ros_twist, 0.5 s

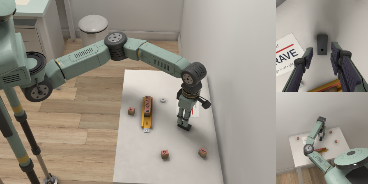R 773 -247 60, 0 0 -100, -80 -60 0, 38. Base. Camera 313 -937 1052, 24 65 -72, 94 -34 0

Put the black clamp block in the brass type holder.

twist: {linear: {x: 0.000, y: -0.003, z: -0.021}, angular: {x: -0.01, y: 0.01, z: -0.01}}
gripper: {position: 0.038}
cmd_vel: {linear: {x: 0.000, y: 0.000}, angular: {z: 0.000}}
